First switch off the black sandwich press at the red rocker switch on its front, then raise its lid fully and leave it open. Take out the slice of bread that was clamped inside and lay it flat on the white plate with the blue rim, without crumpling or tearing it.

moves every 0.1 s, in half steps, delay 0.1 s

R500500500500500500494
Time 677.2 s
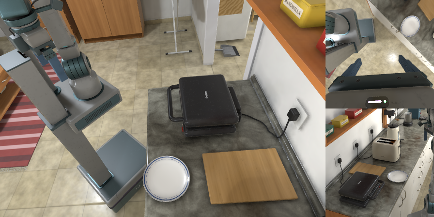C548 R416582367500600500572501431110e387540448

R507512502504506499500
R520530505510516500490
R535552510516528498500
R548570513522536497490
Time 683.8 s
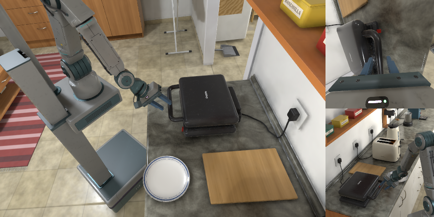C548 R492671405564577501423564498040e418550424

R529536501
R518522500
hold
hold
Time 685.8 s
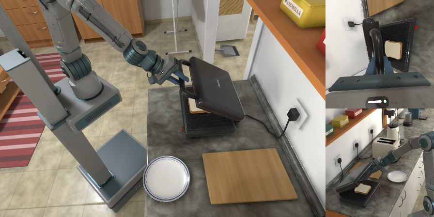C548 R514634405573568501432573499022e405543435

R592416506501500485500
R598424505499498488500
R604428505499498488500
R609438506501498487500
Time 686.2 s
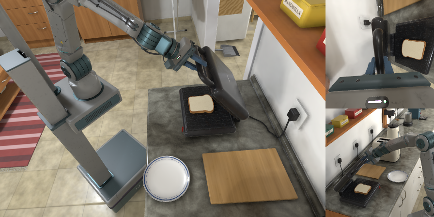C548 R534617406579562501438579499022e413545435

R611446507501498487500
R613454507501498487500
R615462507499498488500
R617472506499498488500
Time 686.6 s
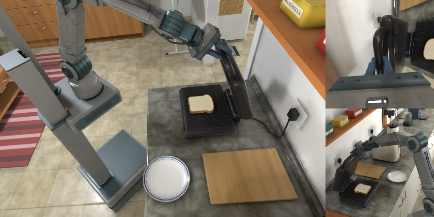C548 R553608406582557502443582499022e423549433

R615480507501498485500
R600488506501498487500
R582496506500498490500
R567500506498500492500
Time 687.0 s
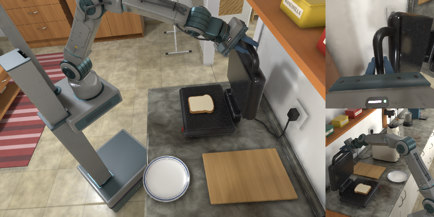C548 R576605407586551502449586499022e442561432

R559502506500500492500
R555504505500498492500
R547504505500498494518
R528502503499498496500
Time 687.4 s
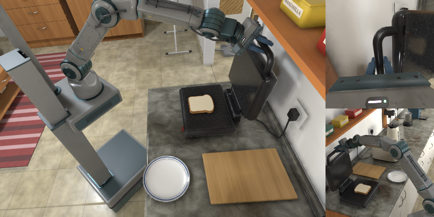C548 R587606407588548502452588499039e451569431

hold
R500500498
hold
hold
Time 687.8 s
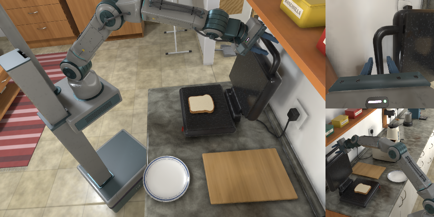C548 R589606408588547502453588499040e452570431

hold
R479490499
R456476498
R425458498
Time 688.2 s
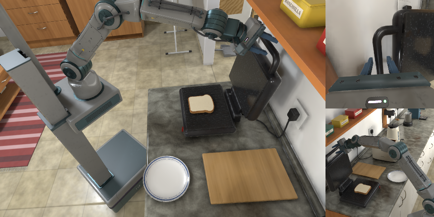C548 R587605408588547502453588499040e451569431

R409458498500500502500
R406490503499500513500
R414530509500500525500
R435574514500500535500
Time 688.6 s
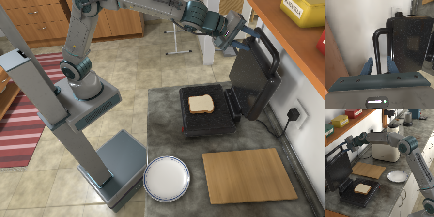C548 R569600408586551502449586498040e437557432

R454600515499500539500
R468614514498500542500
R472614513498500542500
R474616513499500539500e544530510
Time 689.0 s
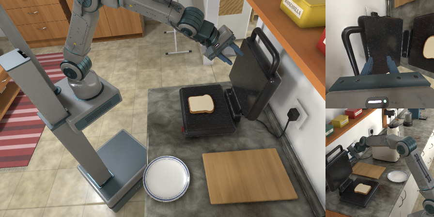C548 R560620411570571501429570498040e437556438

R478616512499500537500e549536506
R488618509500500535500
R496616509500500533500
R498618509499500531500
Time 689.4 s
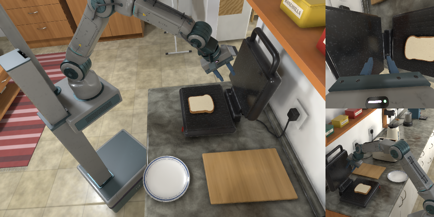C548 R556646413547588501412547498040e449566440

R498612507498500527500
R499590504499500521500
R499562504499500515500
R499532502500500508500
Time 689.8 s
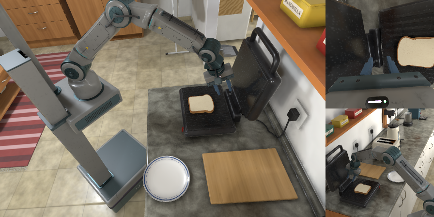C548 R556665414533594501406533498040e459576441

R498514500499500504500
hold
hold
hold
R498520499
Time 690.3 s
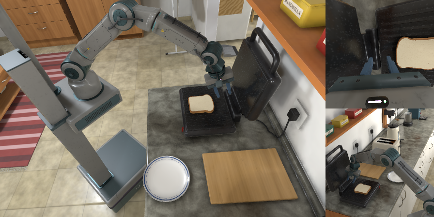C548 R556667414531595500405531498040e460577441

R493540498
R489552499
R487546499
R473530498
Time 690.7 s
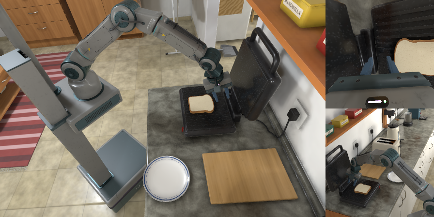C548 R554675414531595500405531498040e462579440

R461514499
R452502499
R452500499
R456500498
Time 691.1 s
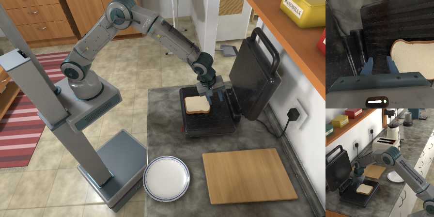C548 R545677414531595500405531498040e457574440

R458500498
R465500498
R473500498
R488494501
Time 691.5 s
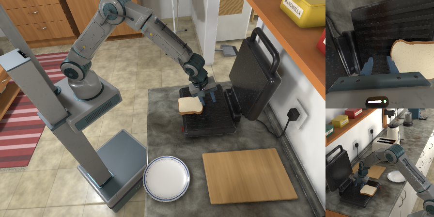C548 R538677413531595500405531498040e453569440

R498484500
R498464500500500498500
R485450499500500494507
R459458500501500485500
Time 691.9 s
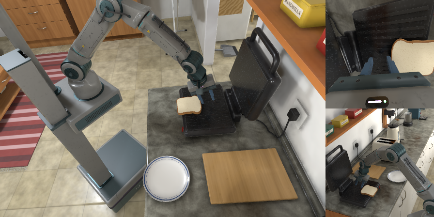C548 R537671413533594500406533498040e449566440

R435478497502500477512
R423492496501500471500
R423494496501500471517
R435494497501500477500
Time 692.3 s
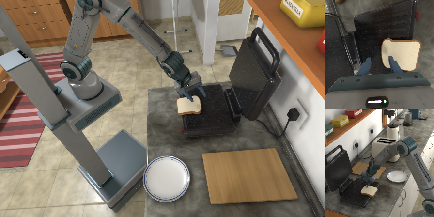C548 R525668413547588501412547498057e438557435

R450496498500500484500
R458500498501500485500
R461500499501500487506
R458502496501500485500
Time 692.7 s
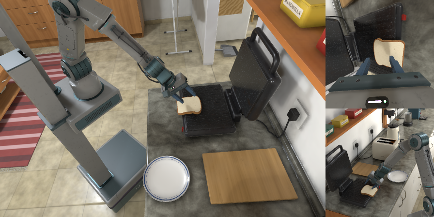C548 R514668413558581501419558498063e423554420

R461506499500500484500
R460508498501500481500
R463510499501498479500e439554394
R465516498501498479500e446564398
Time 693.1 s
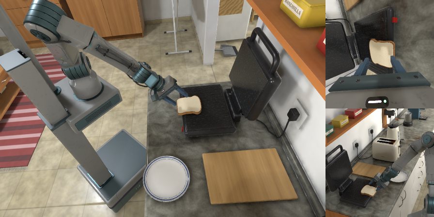C548 R506669412567574501426567498063e410559399

R473516500502500483503
R484512500501500489500
hold
hold
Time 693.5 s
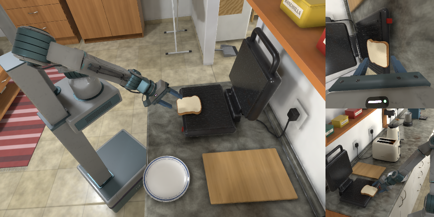C548 R501671413574567502433574498066e401570383

R500500500
hold
hold
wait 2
R509516502
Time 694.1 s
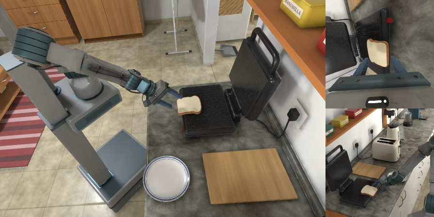C548 R501671413574567502433574498066e401570383

R519530503
R528536503
R529532501
R529530501
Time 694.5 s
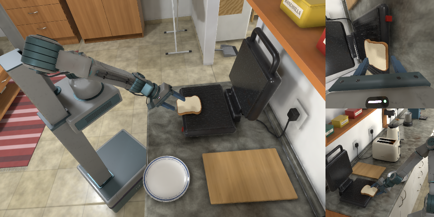C548 R506677413574567502433574498066e408577379

R531526501
R525516502
R517504502
R506490500
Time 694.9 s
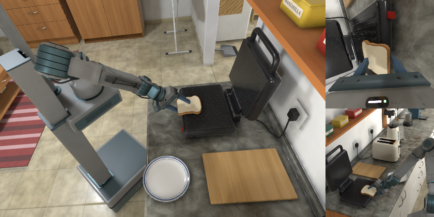C548 R511681413574567502433574498066e414580378

R502482500
R500476500
R500478502
R500484500
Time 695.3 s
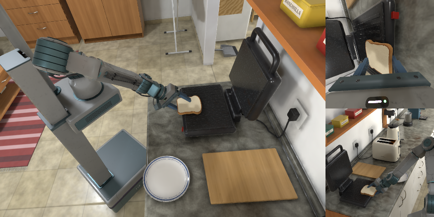C548 R511677413574567502433574498066e413578380

hold
hold
R500500500500500500460
R500500500500500500460
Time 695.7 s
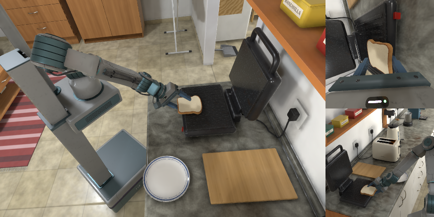C548 R511676413574567502433574498066e412576382

R500500500500500500460
R500500500500500500481
hold
hold
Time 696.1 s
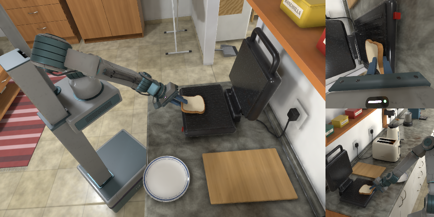C548 R511676413574567502433574498017e412576382

R500500500500500500492
hold
R500500500500500500497
hold
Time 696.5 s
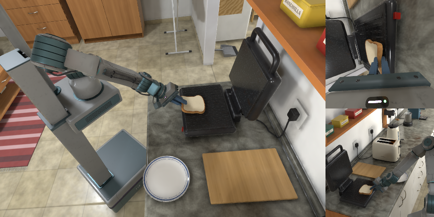C548 R511676413574567502433574498004e412576382

R500500500500500500504
hold
hold
R513486501
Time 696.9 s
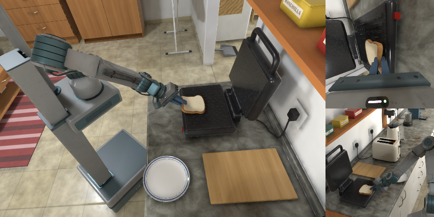C548 R511676413574567502433574498007e412576382

R525472502
R534460504
R536456503
R535448502
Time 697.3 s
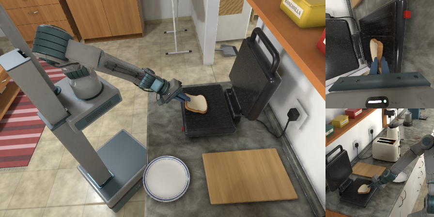C548 R516671413574567502433574498007e414572386

R533444502
R527440502
R523438502
R519442501
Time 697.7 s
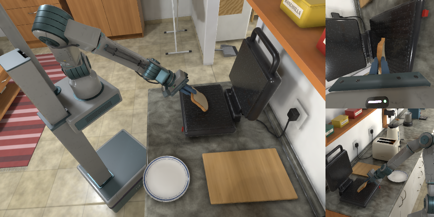C548 R523658414574567502433574498007e414560400

R515454502
R509474502
R504490499
hold
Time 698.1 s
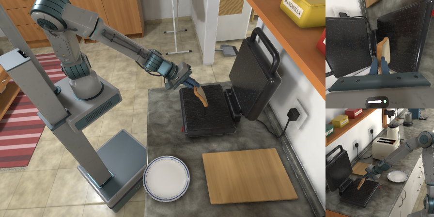C548 R525651414574567502433574498007e414556407

hold
hold
hold
hold
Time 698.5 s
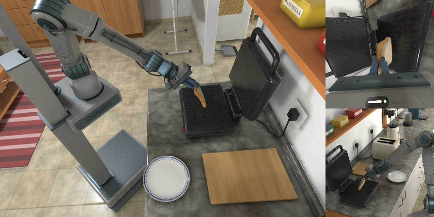C548 R525651414574567502433574498007e414556406

hold
hold
hold
R492500477
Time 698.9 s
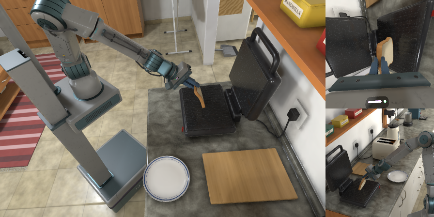C548 R525651414574567502433574498007e414556406

R482500451
R472498420501500498500
R467498407
R464500398
